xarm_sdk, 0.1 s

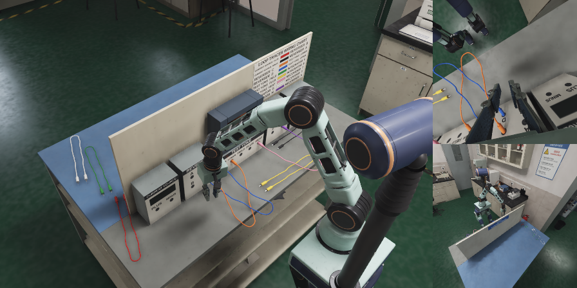R 481 157 958, 6 -1 -100, 28 96 1, 24. Base. Camera -173 746 2096, 52 -49 -70, -68 -73 0
arm.set_servo_cartesian([480.6, 157.1, 958.2, 179.7, 3.8, 163.8])
arm.set_gripper_position(149)
base.move(0.0, 0.0, 0.0)

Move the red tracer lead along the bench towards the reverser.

arm.set_servo_cartesian([480.5, 157.6, 958.2, 179.7, 3.8, 163.9])
base.move(2.2, 11.8, 0.0)
